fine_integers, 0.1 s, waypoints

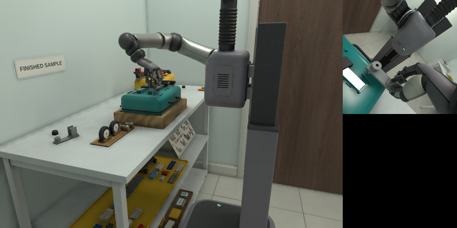R 341 66 946, -1 -5 -100, -100 1 1, 21, tips 12 23 104, 20 56 105, 5 56 105, -9 37 47. Base. Camera -92 1019 1153, 33 -89 -31, -94 -34 -1
34055,6569,94644,21847,-21979,493,2090,1216,2254,10417,2014,5588,10520,493,5619,10499,-868,3659,4669,0,0,0

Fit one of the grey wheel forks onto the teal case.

34075,6575,94088,21856,-21981,505,677,1395,3979,9896,1901,4740,10294,483,4807,10207,-866,3667,4672,43,67,1
